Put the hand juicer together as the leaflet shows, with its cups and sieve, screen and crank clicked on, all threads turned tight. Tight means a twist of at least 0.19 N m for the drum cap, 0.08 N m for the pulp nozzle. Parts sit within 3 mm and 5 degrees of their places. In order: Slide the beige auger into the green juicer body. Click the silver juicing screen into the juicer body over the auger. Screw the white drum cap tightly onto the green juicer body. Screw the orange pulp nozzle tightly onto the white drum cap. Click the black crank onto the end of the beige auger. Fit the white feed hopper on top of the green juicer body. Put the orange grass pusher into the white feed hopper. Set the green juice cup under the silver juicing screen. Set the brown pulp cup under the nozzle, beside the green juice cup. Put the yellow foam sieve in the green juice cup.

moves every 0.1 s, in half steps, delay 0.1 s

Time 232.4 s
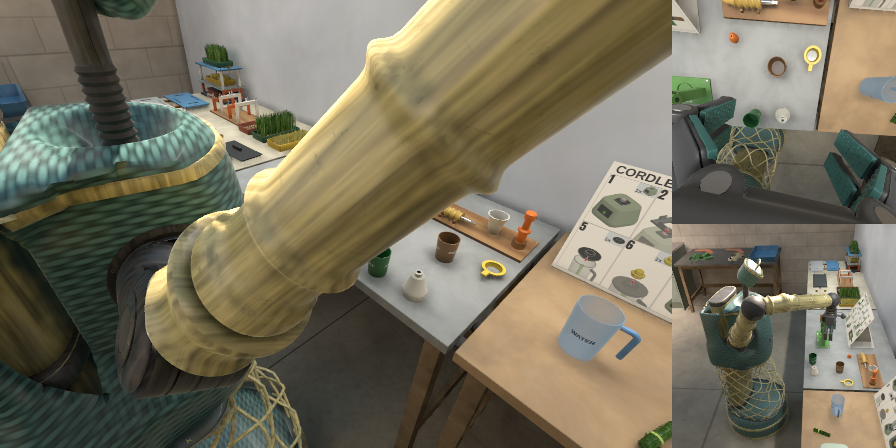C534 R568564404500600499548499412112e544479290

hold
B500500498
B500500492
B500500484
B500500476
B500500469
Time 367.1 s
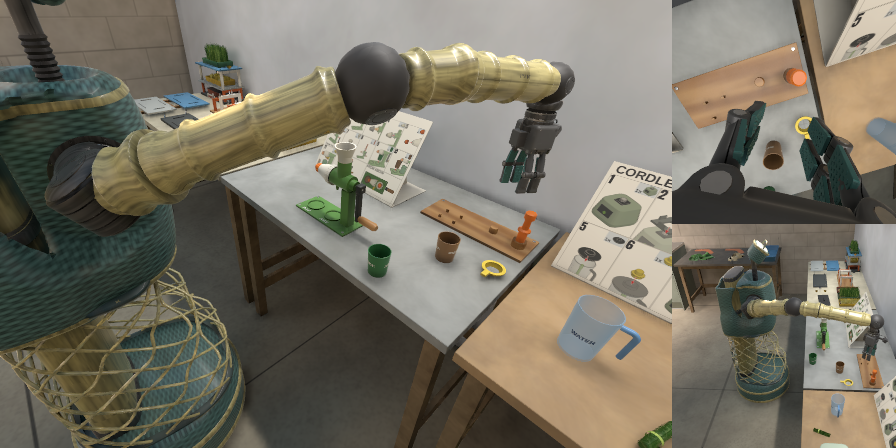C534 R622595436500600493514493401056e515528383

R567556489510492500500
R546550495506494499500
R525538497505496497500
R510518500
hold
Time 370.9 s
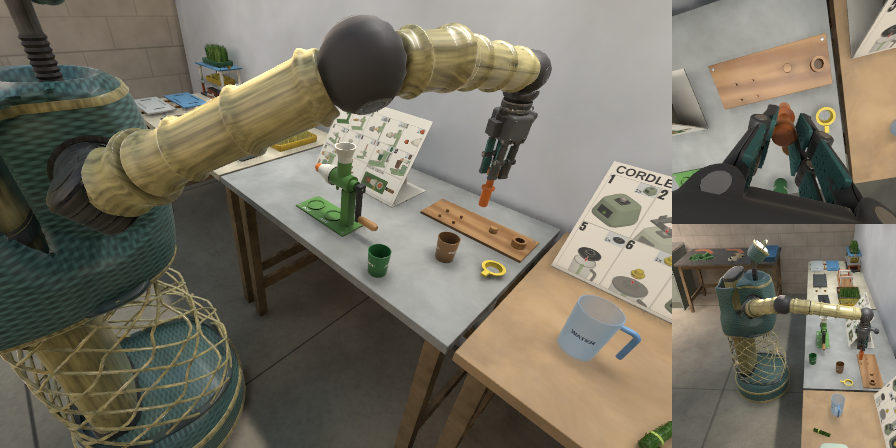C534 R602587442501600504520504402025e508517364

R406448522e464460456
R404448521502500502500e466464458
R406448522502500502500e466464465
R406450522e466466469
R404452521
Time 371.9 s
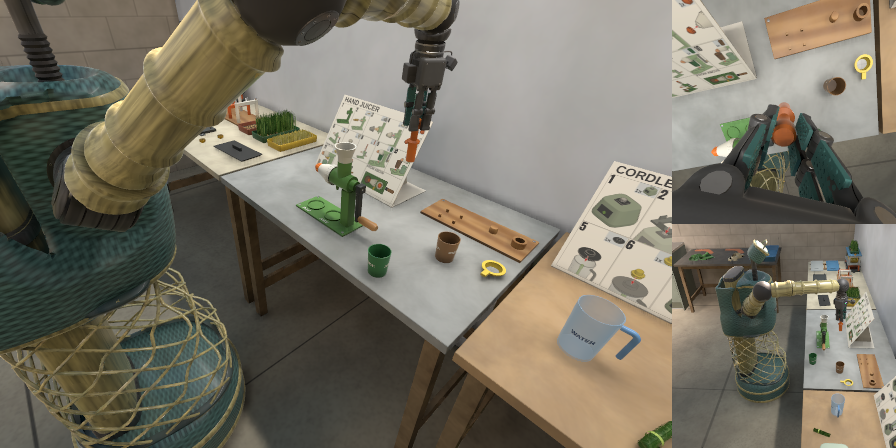C534 R550561453501600507520506402025e488496346

R399462525498500502500e468466498
R399468527496500501500e469466504
R398476528493500503500e469464512
R401484527493500503500e470466516
R420502523494498501500e478476516
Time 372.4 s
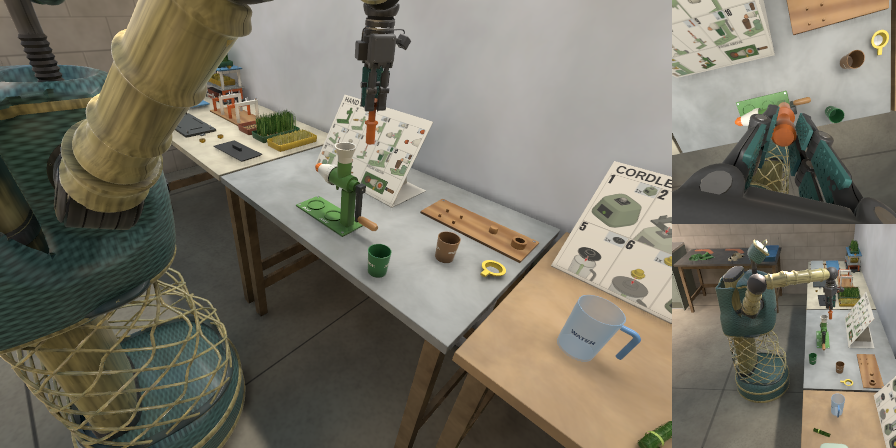C534 R523552459501600504520503402025e479487345

R442522517496498501500
R472538509
R491542502
R498528502
R500508502
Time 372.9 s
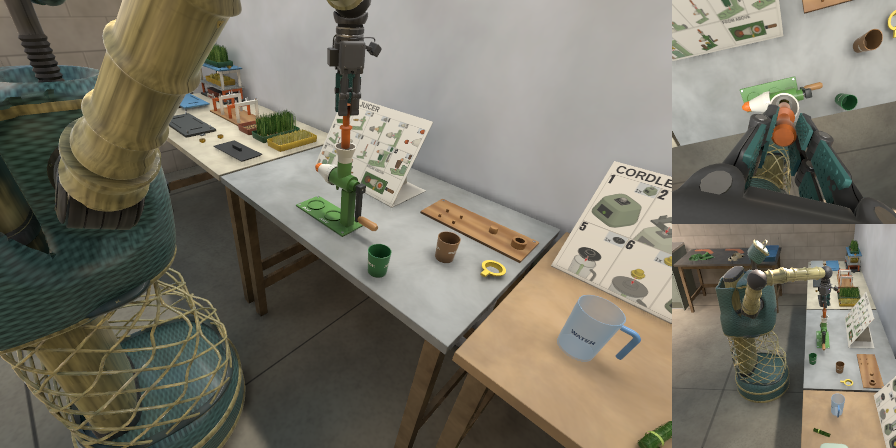C534 R510559462500600500521500402025e476483348

hold
hold
R500500500
R500504500500500502500
R502508502
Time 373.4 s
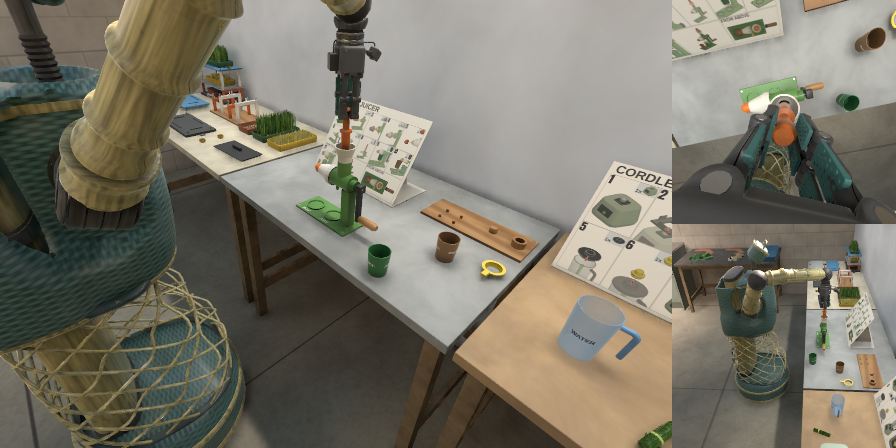C534 R510560462500600500521500402025e476484348

R504510503497500504500
R502510502
R500510502
R500510500e507506497
R500510500e507506497
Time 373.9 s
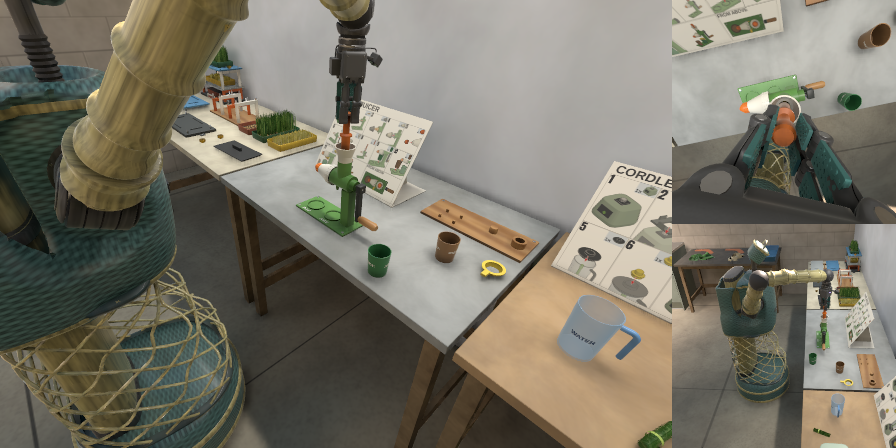C534 R510563462498600499521499402025e478484350

R500510500e504504499
R498510500
R498510500
R498512500
R500512500
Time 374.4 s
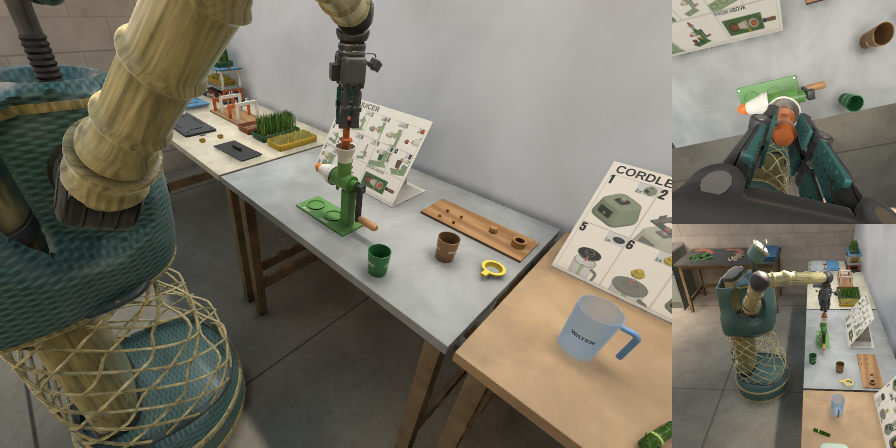C534 R510566462498600499521500402025e479485349

R500510502
R500510502
R500510500
R500510500
R500510500
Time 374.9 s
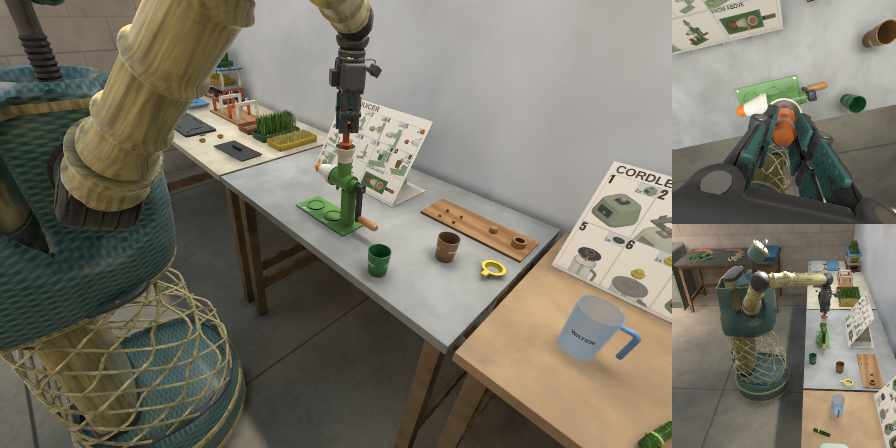C534 R511569462498600499521500402025e480486350

R498512500
R498512500
R500510502
R500510502e506506499
R498510502e506506499
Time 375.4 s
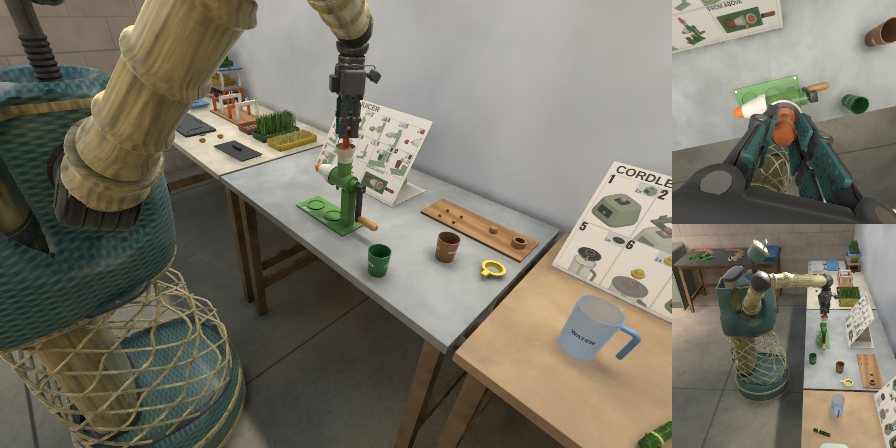C534 R511572462498600499521499402025e480486350

R498510500e504504499
R500510500
R500510500
R500510500
R500510500
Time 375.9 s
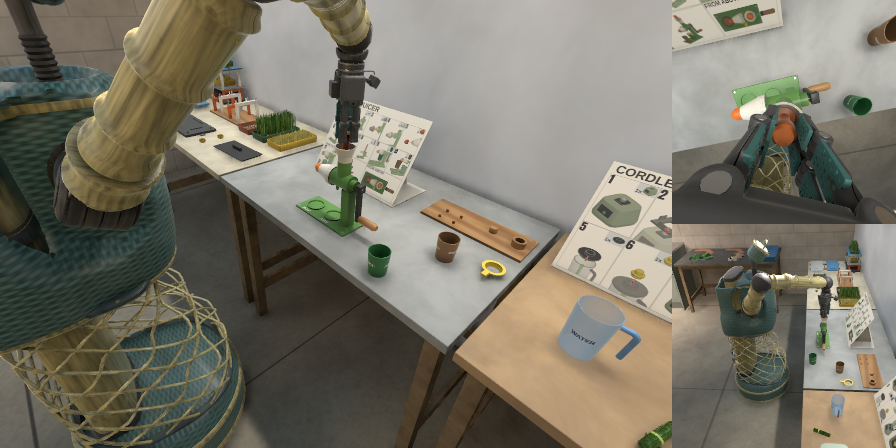C534 R511576462498600499521500402025e482487350

R500510502
hold
R500500500
R500500500
hold
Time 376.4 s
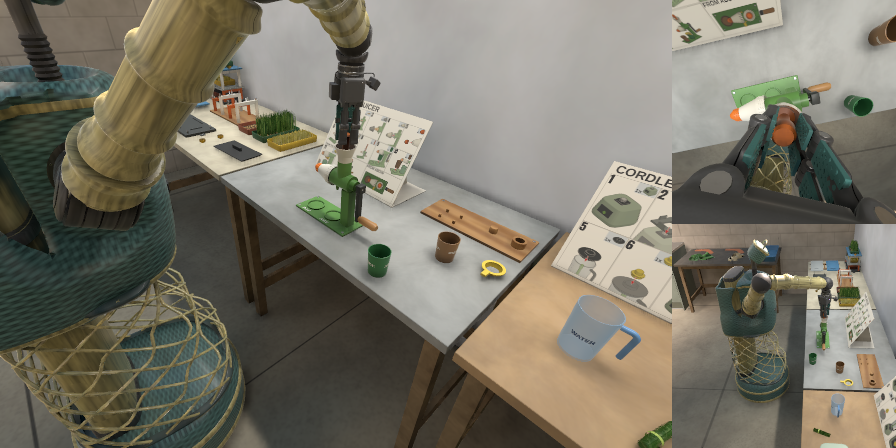C534 R511576462498600499521500402025e482487350

hold
hold
hold
R498500502500500500525
hold
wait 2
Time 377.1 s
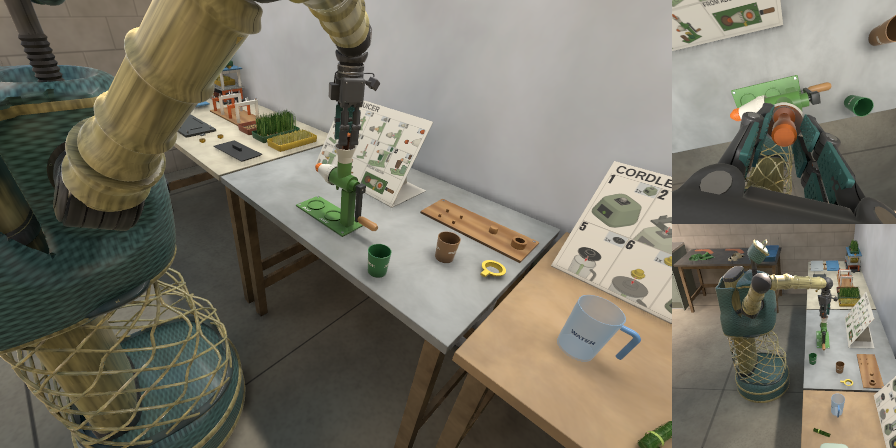C534 R510576462498600499521500402047e482487351

R500496500
R500474498498498498500
R499452494497492495500
R497438483490474490500e480484490
R498438471483456484500e478486487
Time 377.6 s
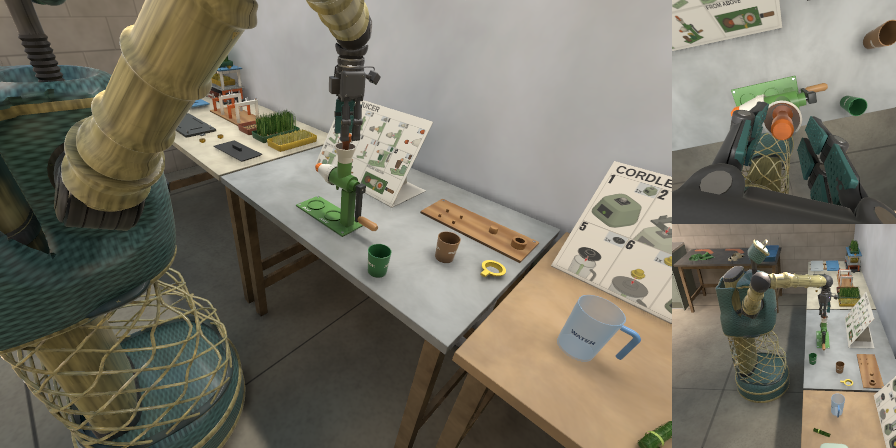C534 R511571461500600498523498403050e480486350

R499452463479448482500e476484487
R496466458475448483512e478486487
R491488453473448484500e482492486
R488512451470448486517e498508479
R485540444468450487500e511518478
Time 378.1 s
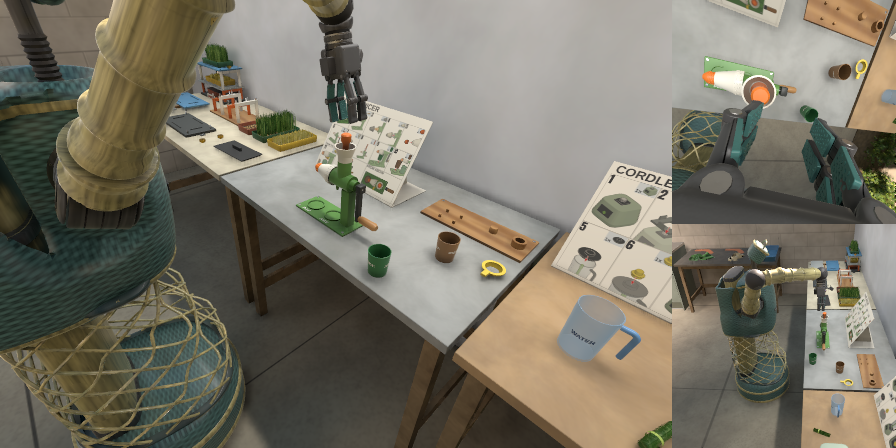C534 R510560451519597483562475426062e474482345

R484562440466452489512e510516480
R488574440463452491500e510514490
R495576446460452494500e514512501
R508576453460452498500e518512512
R517572456457452500500e521510518
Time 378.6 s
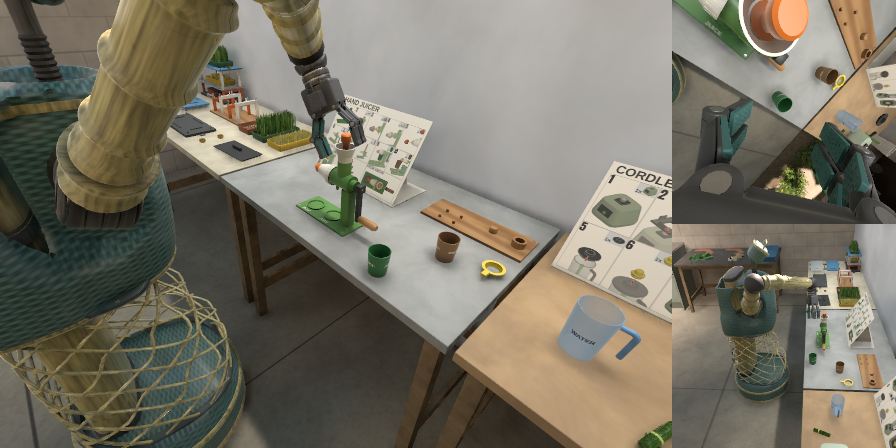C534 R507576435540586467583451474084e477487341

R520566459455454501500e523508525
R524564462454456503500e524506533
R529562465452456505500e525506540
R533562466450458506500e525506548
R533562468449460508500e527506557
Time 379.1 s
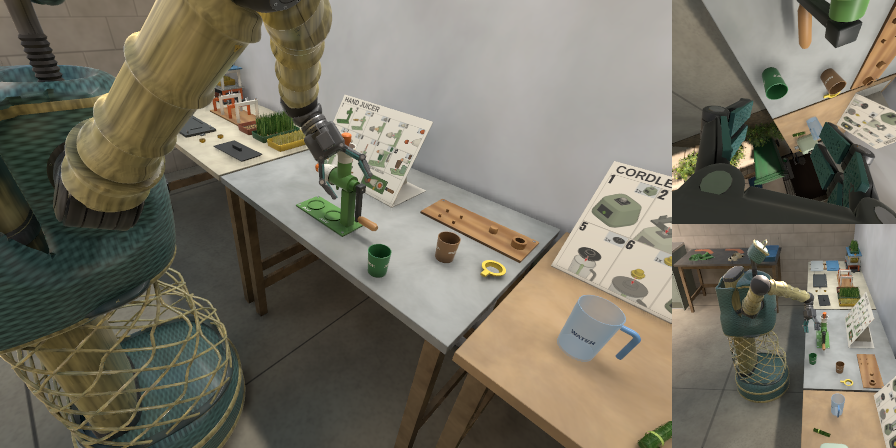C534 R513595424556570455583455532084e483490349

R535562468447462508500e530508565
R535566468447466510500e532512576
R533570470447470510500e534516582
R525562478460478508500e532522574
R515550487474486505500e528522555
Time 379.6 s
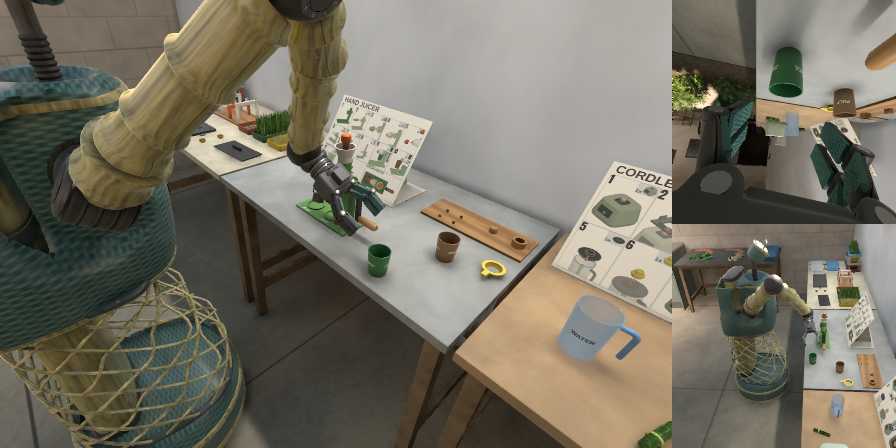C534 R523613415567550446567489573084e492493368

R506528493489494502500
hold
R500500500500500500500
hold
hold
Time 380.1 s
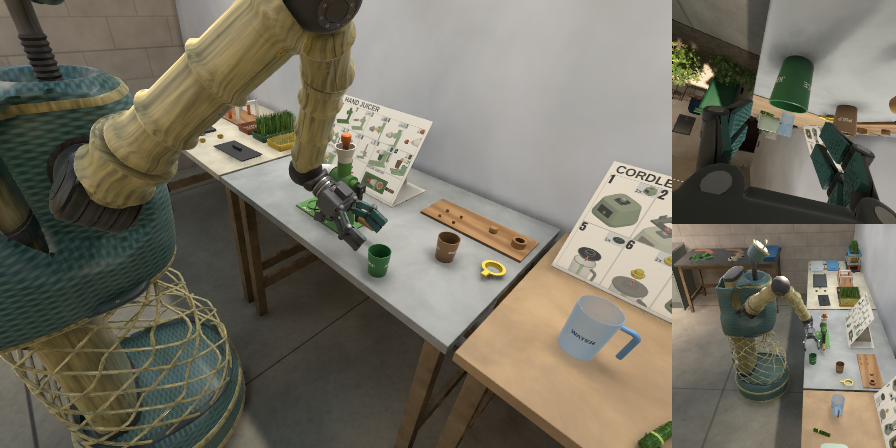C534 R525619413570546445562500578084e495496375

hold
R505516495
R513536488
R518550483e527536506
R520552484e530540504
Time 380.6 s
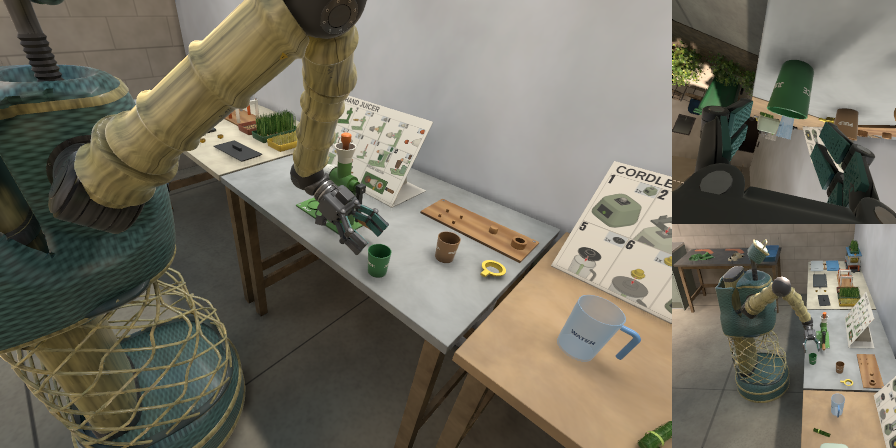C534 R526623412570546445562500578084e497498376

R515546487e525536507
R512538490e519528508
R507522495e511516504
Re504506501
hold
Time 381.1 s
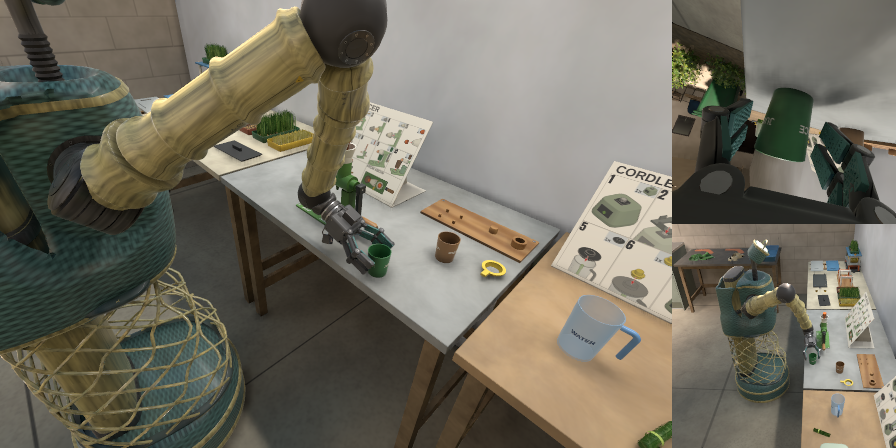C534 R530635408570545445562500578084e503506378

R498498500500500500464
hold
hold
hold
hold
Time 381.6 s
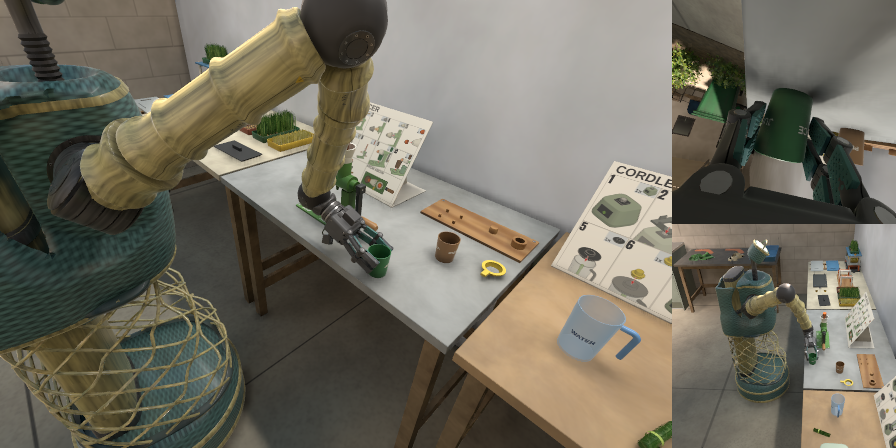C534 R530634408570545445562500578055e503506378

hold
R496478501498498498500
R488458500499498494500e479474492
R474456499499496484500e484478507
R461470500497494477500e496492540
R449482522492492480500e503502578
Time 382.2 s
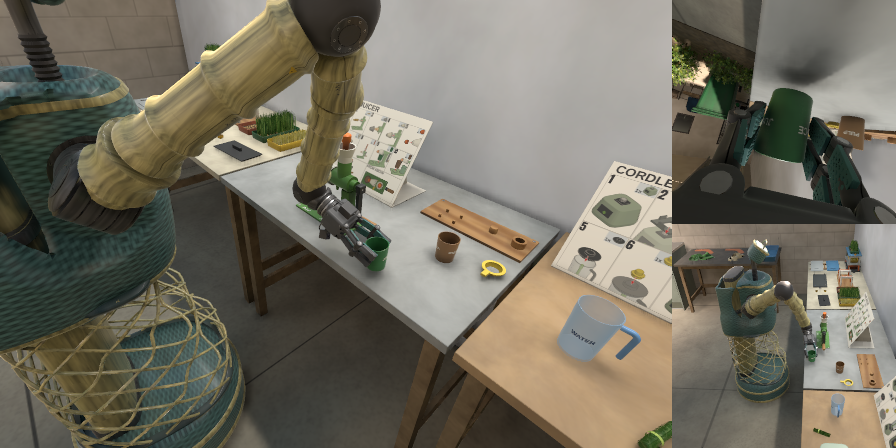C534 R526627408575539447560495580055e500502380

R435488548491494486500e504508601
R429492567489496496500e501512606
R429496578489496502500e498512602
R434500583493494507500e491510594
R438502585494492509500e489508585
